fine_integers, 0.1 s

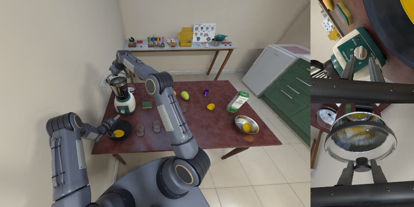R 779 -63 1147, 60 30 -74, -45 89 0, 35. L 631 39 837, 63 -71 -31, 25 56 -79, 28. Base. Head -26 49. Camera 45 -34 1579, 59 -29 -75, -44 -90 0
77908,-6313,114731,-5557,23522,2127,3537,63074,3867,83688,-1332,20869,-11987,2766,0,0,0,-4509,8494

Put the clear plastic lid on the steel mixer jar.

77937,-6304,112735,-5560,23518,2130,2545,63072,3867,83687,-1334,20868,-11991,2766,8,1,-1,-4480,8493
